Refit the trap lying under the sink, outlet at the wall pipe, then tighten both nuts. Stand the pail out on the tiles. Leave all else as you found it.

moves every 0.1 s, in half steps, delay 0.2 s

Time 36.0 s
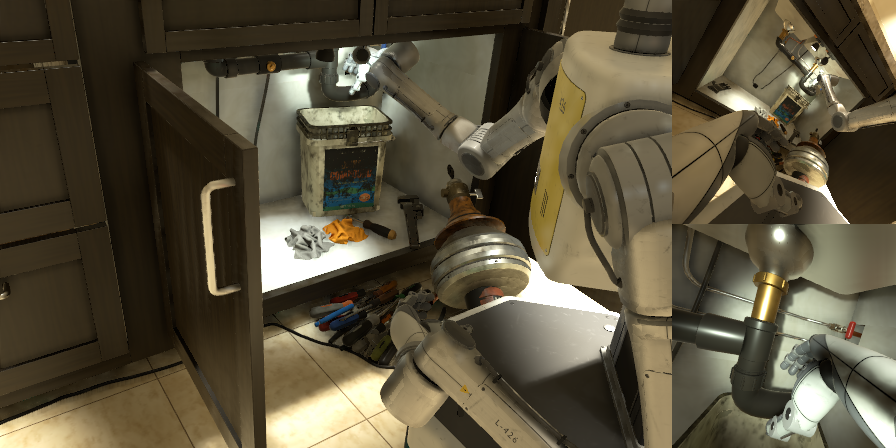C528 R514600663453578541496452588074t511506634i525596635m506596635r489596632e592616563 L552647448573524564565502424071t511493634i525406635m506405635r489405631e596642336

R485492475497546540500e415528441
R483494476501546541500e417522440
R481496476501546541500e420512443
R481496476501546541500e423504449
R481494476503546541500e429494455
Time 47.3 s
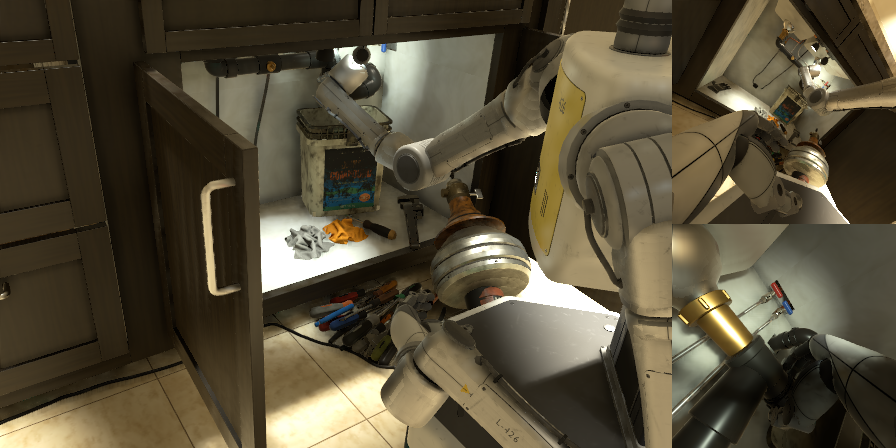C528 R500601663432537563568500573048t513518634i526582635m507584635r489545561e558620545 L552647448573524564565502424071t511493634i525406635m506405635r489405631e596642337

R505498509502444499500t502530493
R504498507502444499500t502530493
R502498508500444500500t502530493
R502498508499444498500t502530493
R502498508499446498500t502530493
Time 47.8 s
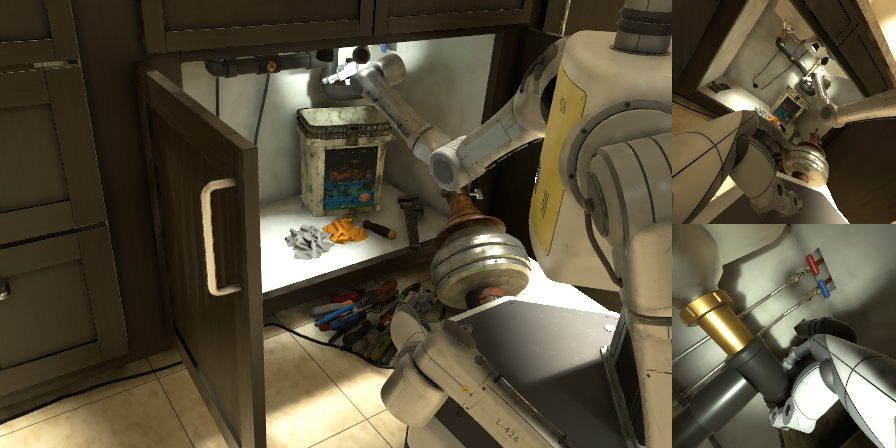C528 R501600664411537528530500595048t513518634i526582635m507584635r489547560e577619556 L552647448573524564565502424071t511493634i525406635m506405635r489405631e596642337

R502498506499450498500t502530493
R500498506500458500500t502530493
R501498504500470500500t502529493
R500498500500482500500t502530493
Rt502530493
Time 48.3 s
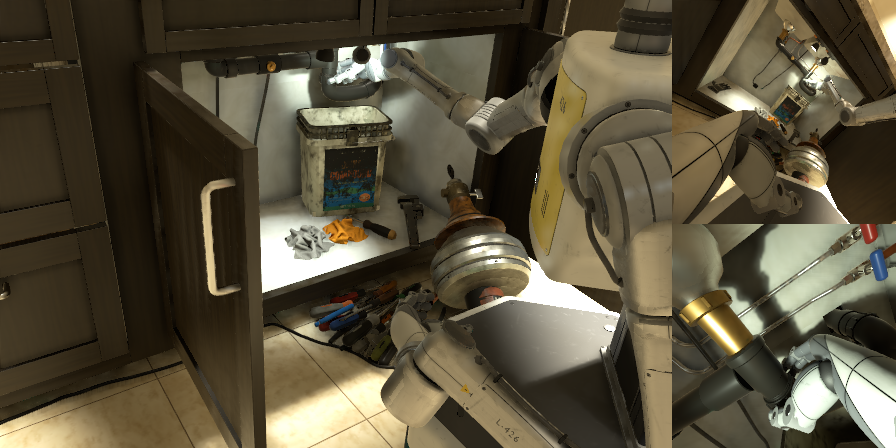C528 R501600665409537484482500598048t513518634i526582635m507584635r489547560e597599574 L552647448573524564565502424071t511493634i525406635m506405635r489405631e596642337

R499496498500496500500t502529493
Rt502529492
Rt502529492
R499498496500502500500t501523495i499490498m499488497
R501498496500506500500t500508499i500497499m500496499
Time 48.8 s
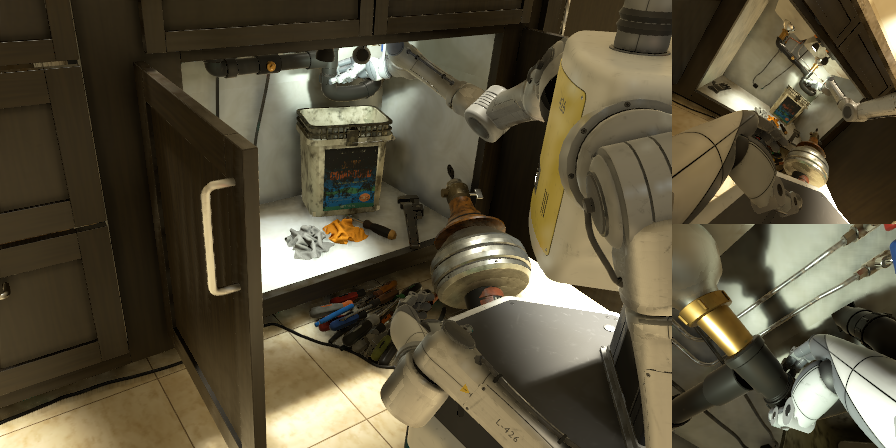C528 R501600665410537478476500597048t513518634i526582635m507584635r489547560e596597575 L552647448573524564565502424071t511493634i525406635m506405635r489405631e596642337

R501498496500510500500t500499500i500501500m500500501
R501498496500520500500m501500500
R500498492500532500500t500499500m500500499
R499498490500542500500i499500500m500500499
R499498488502552501500t500498500i500502500m499503500
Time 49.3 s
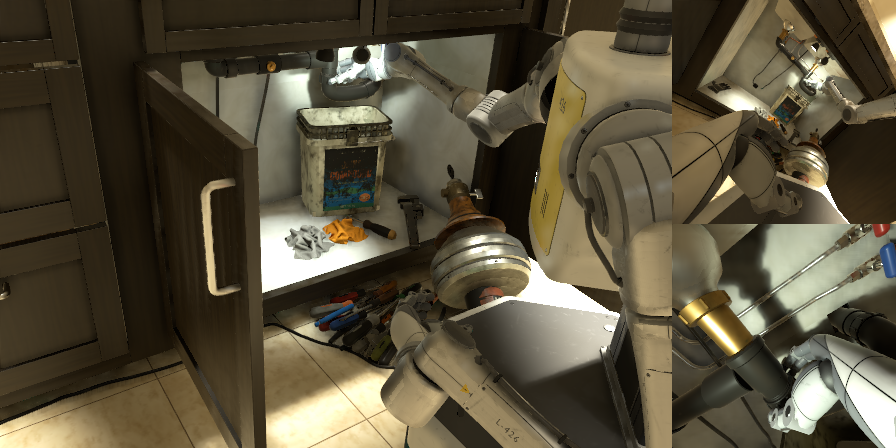C528 R501601665408538488487500599052t513516634i526584636m508585636r489547560e598604572 L552647448573524564565502424071t511493634i525406635m506405635r489405631e596642337

R499496488502558501500t499494500i500506500m500506501r500499503
R497496488501560502500t499493500i500508500m500507501r500499506
R495496489501562502500t499496500i500505500m500504500r500499506
R495496489501562502500m500501500r500499506e381518429
R493496490501562502500r500498505e390500441
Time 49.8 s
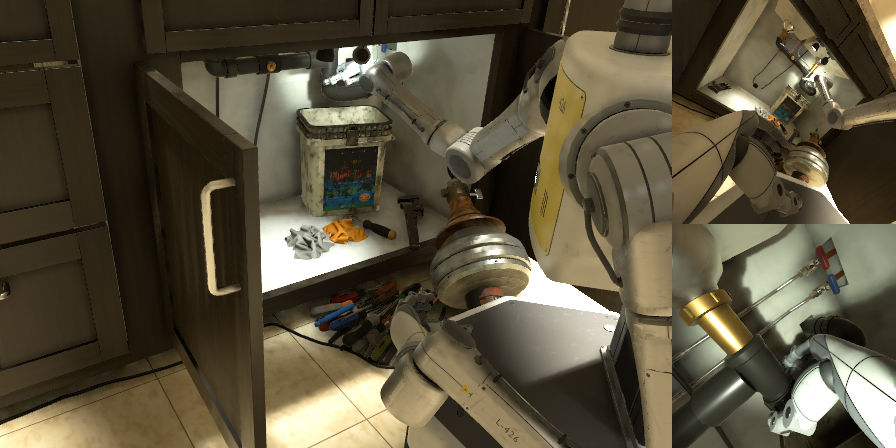C528 R501601664413538532534500594065t512510634i526592636m507592636r489546565e575620554 L552647448573524564565502424071t511493634i525406635m506405635r489405631e596642337

R493498490500562500500e403484456
R489498491500560500500r500499502
R490494493502556499500
R492496492502548499500
R495496495502538501500
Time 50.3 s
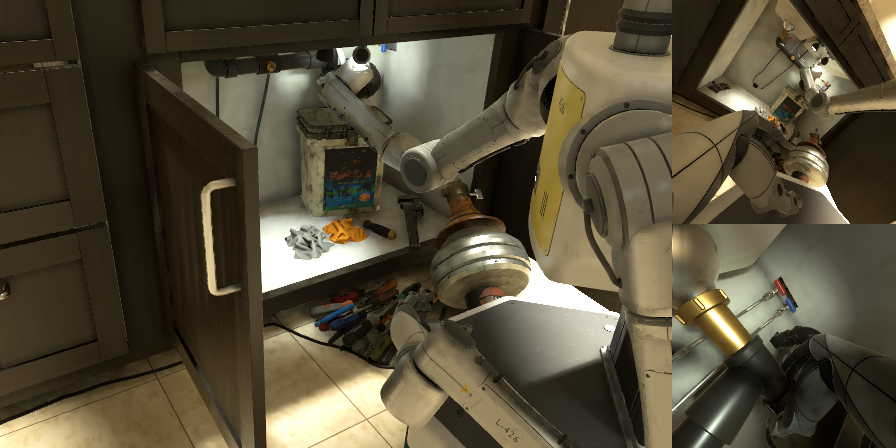C528 R500601663442538572578501563066t512510634i526592636m507592636r489543571e552616545 L552647448573524564565502424071t511493634i525406635m506405635r489405631e596642337

R497494497502526501500
R499494496500516500500
hold
R499496498500502500500
hold
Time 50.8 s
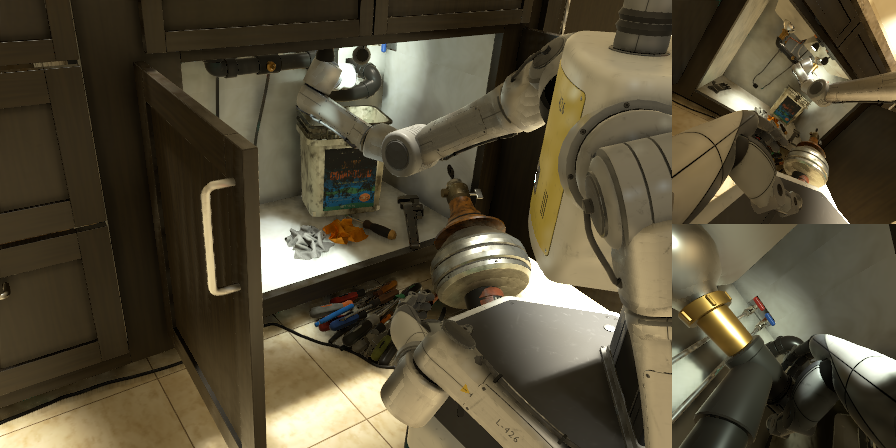C528 R500600663463537585591500540066t512510634i526592636m507592636r489543571e545609545 L552647448573524564565502424071t511493634i525406635m506405635r489405631e596642337

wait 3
R502498499
hold
R502498499
hold
hold
Rt501504500i500497500m500496500
Rt501507500i500494500m500493500
Rt502510500i500491500m500490500
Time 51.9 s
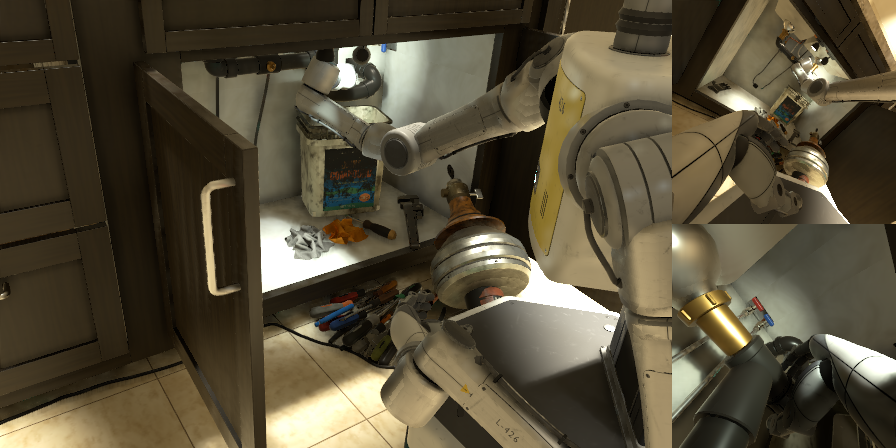C528 R500601663463537585592500540066t512510634i526592636m507592636r489543571e545609546 L552647448573524564565502424071t511493634i525406635m506405635r489405631e596642337

Rt502511501i500490500m500489500
Rt500499500i500495500m500494500
Ri500495500m500500499
Rt501510498i499495499m499494498r500500499
Rt502523496i499491498m499489497r500500497
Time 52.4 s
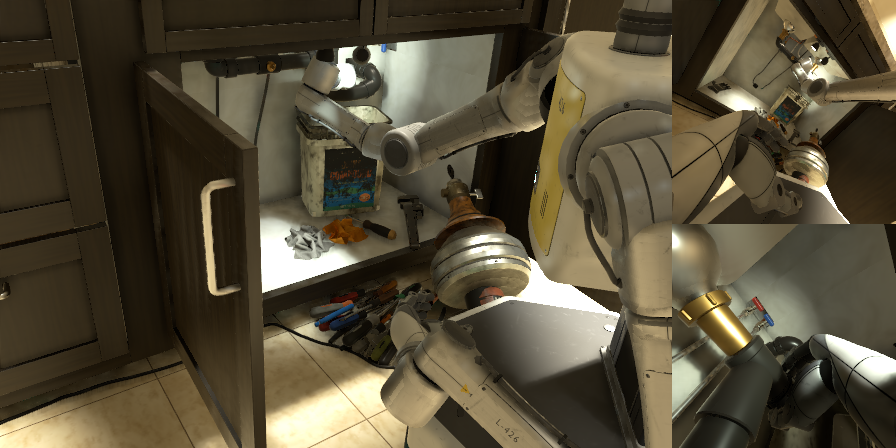C528 R500601663463537585592500540050t513516634i526582636m507582636r489543571e545609546 L552647448573524564565502424071t511493634i525406635m506405635r489405631e596642337

Rt502530494i498486497m499485496
Rt502529494r500500497
Rt502529493i498484496m500484495r500500497
Rt502529493i499485497r500500497
R502496499500498500500t502529493r500500497
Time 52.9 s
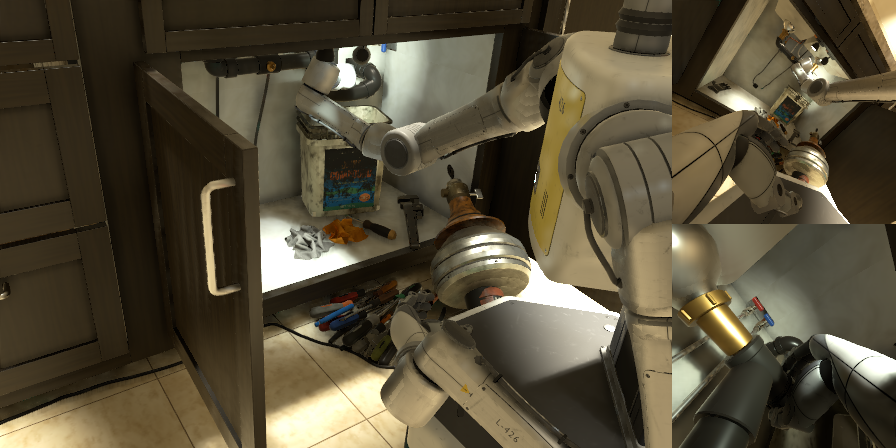C528 R500601663463537585592500540046t513518634i525580635m507581635r489543567e545609546 L552647448573524564565502424071t511493634i525406635m506405635r489405631e596642337

R502496499500492500500t502529493r500501497
R504496499500482500500t502529493r500501497
R504498501500470500500t502529493
R507498502500458500500t502529493r500501498
R509498504500450500500t501529493
